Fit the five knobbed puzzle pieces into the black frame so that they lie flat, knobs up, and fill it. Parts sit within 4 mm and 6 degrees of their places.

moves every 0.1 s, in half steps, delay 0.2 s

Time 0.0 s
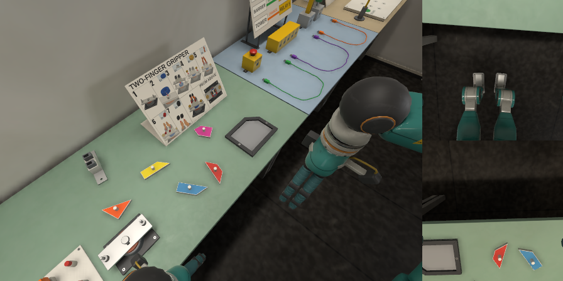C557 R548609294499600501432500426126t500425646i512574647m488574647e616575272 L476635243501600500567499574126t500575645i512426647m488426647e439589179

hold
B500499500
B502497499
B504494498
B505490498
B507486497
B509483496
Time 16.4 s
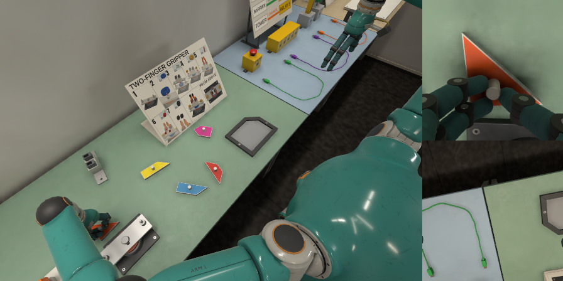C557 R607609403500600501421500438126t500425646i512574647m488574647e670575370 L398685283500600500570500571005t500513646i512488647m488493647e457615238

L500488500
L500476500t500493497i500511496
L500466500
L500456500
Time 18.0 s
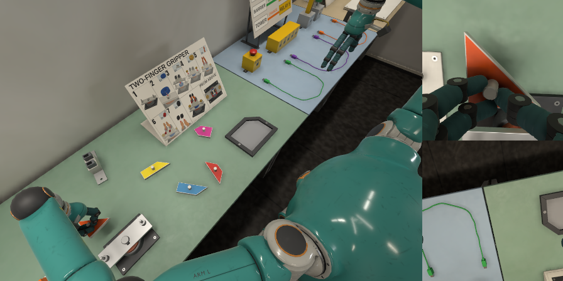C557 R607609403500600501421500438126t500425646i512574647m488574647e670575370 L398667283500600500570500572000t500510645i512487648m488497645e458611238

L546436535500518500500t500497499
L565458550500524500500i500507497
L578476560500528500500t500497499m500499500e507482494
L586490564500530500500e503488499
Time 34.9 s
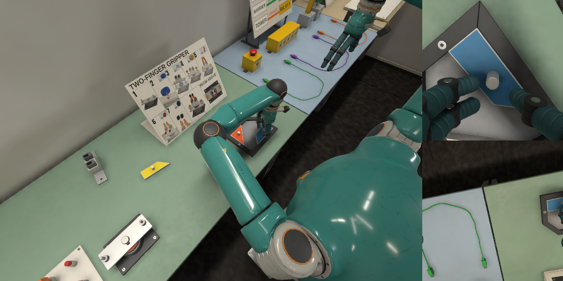C557 R607609403499600501421500438126t500425646i512574647m488574647e670575370 L551679380501600503514503401026t500524645i512480647m488481647e494619330

L405486507498436499500t500499500
L401494507498436499500
L401498507498436499500
L399500506498436499500e464496467
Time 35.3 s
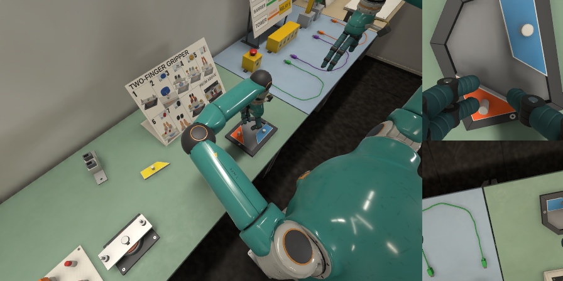C557 R607609403499600501421500438126t500425646i512574647m488574647e670575370 L534672382501600502552502414024t500522645i512480647m488480647e485615324

L399500506498436499500e470490469
L399502506499436502500e474494474
L404506506499436502500
L408508506499438502500
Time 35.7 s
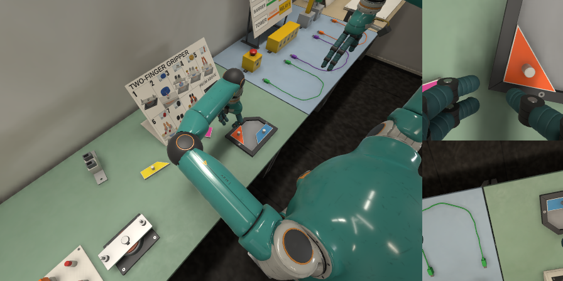C557 R607609403499600501421500438126t500425646i512574647m488574647e670575370 L513672383501600501586500448024t500521645i512480647m488480647e478614316

L420514504500444500500
L435520504500454500500
L459520504499470502500
L480516502499482502500
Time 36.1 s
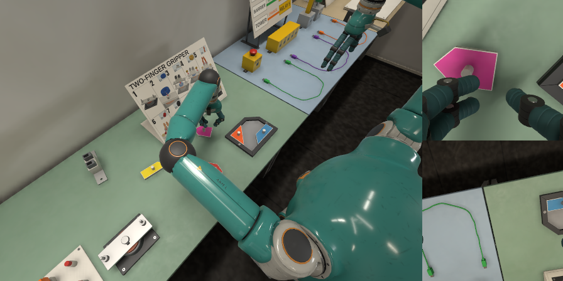C557 R607609403499600501421500438126t500425646i512574647m488574647e670575370 L493674385500600500600500492024t500521645i512480647m488480647e473615312

hold
hold
hold
L502510501t500498499i500503499m500502499
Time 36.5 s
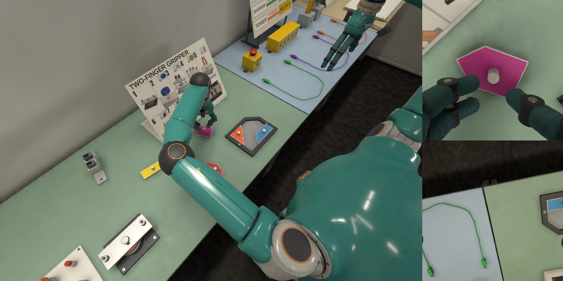C557 R607609403499600501421500438126t500425646i512574647m488574647e670575370 L487677385500600500600500508024t500521645i512480647m488480647e473617312

L504522502t500495499i500505499m500505499
L504532502t500499500i500502500m500502500
L502534501t500497499i500503499m500503499
L500528500t500497501i500504501m500504501
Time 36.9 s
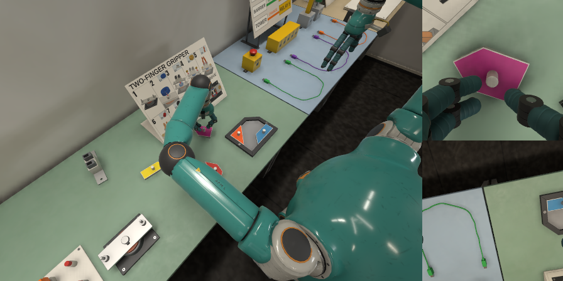C557 R607609403500600501421500438126t500425646i512574647m488574647e670575370 L487680385500600500600500508019t500518645i512483646m488483646e473618312

L500518500i500505500
L500508500t500497501
Lt500496500i500506500m500506500
Lt500495500i500505500m500506500
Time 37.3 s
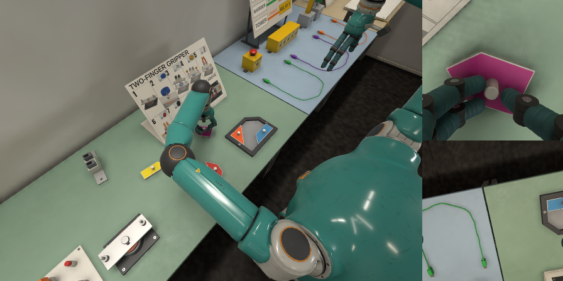C557 R607609403500600501421500438126t500425646i512574647m488574647e670575370 L488685385500600500600500508012t500516645i512486647m488486647e473621313

Lt500495500i500505500m500506500
Lt500501500i500500499m500506500
Lt500497498i500504498m500502498
Lt500494497i500507497m500503498
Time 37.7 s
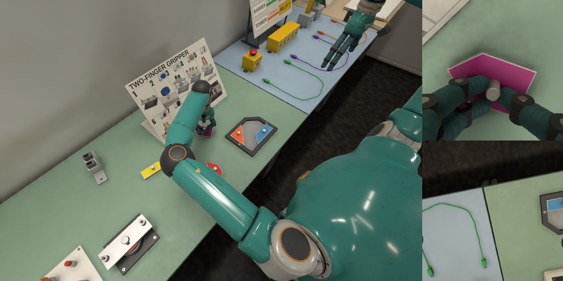C557 R607609403500600501421500438126t500425646i512574647m488574647e670575370 L488685385500600500600500508005t500513646i512489648m488492647e473621312

Lt500490496i500509497m500504497
hold
L500498500t500492497
L500494500i500510496
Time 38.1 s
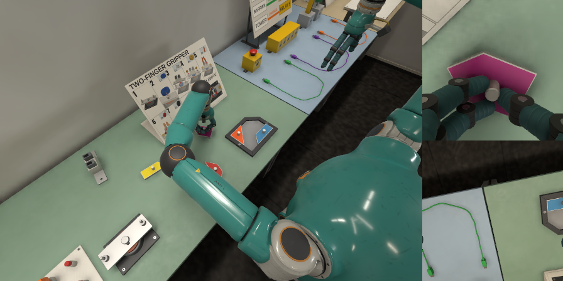C557 R607609403500600501421500438126t500425646i512574647m488574647e670575370 L488685385500600500600500508002t500512645i512489647m488496645e473621312

L500488500
L500478500
L500466500
L500456500
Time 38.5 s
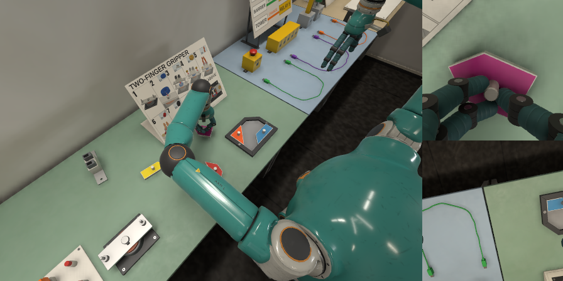C557 R607609403500600501421500438126t500425646i512574647m488574647e670575370 L488683385500600500600500508001t500511645i512489647m488498644e473621312

L500452500
L500458500
L500472500
L500486500
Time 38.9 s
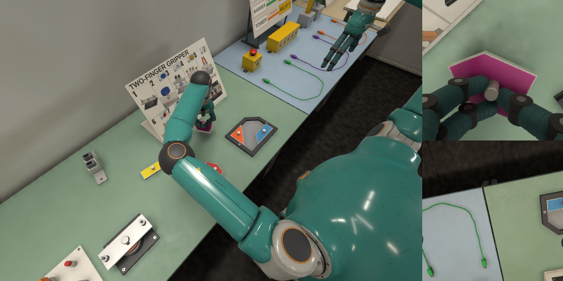C557 R607609403500600501421500438126t500425646i512574647m488574647e670575370 L488674385500600500600500508001t500511645i512489647m488498644e473617312

hold
hold
hold
L512496499500490500500t500495498i500508497m500499500
L524492495500476500500t500496498
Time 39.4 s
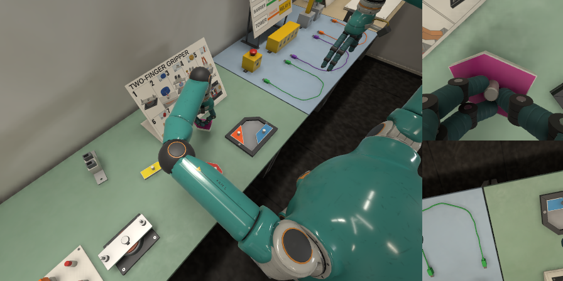C557 R607609403500600501421500438126t500425646i512574647m488574647e670575370 L487671385500600500600500508001t500511645i512489647m488498644e473615312

L542490490500456500500t500497499i500507498m500498501
L559492484500440500500
L572494481500428500500t500497499m500498501e507478503
L578496482500422500500
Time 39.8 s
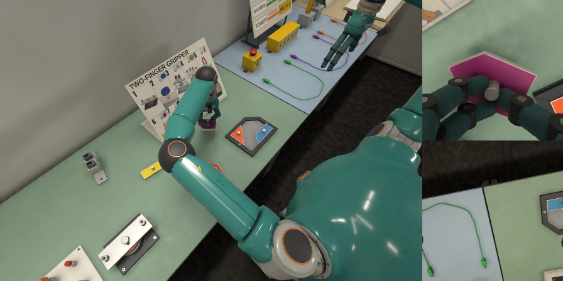C557 R607609403500600501421500438126t500425646i512574647m488574647e670575370 L494670384500600500595500531002t500512645i512488647m488497644e474614312

L579498480500422500500t500497499
L579500480500422500500i500506498
L579500480497420501500
L581500479497420501500
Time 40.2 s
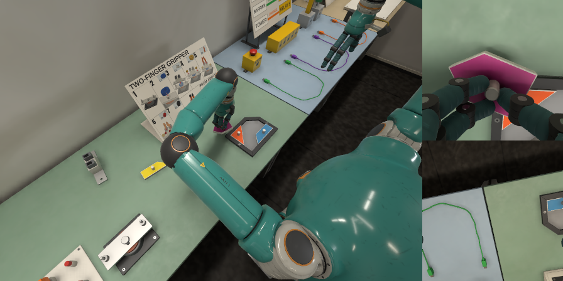C557 R607609403500600501421500438126t500425646i512574647m488574647e670575370 L511669379500600499564501577003t500512645i512489647m488495645e476610313

L580502481500420500500t500497499
L577508479500422500500e529478519
L569518482500426500500i500506497e529482519
L559528484499434502500e524498519
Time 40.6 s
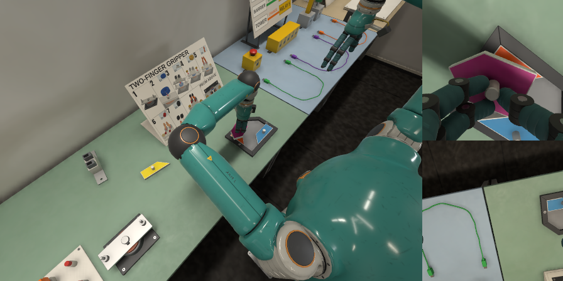C557 R607609403500600501421500438126t500425646i512574647m488574647e670575370 L528670375500600498510502599003t500512646i512489648m488495645e481607317

L540538489497452501500e518512519
L519538495498472499500
L507530499501486498500
L503520499
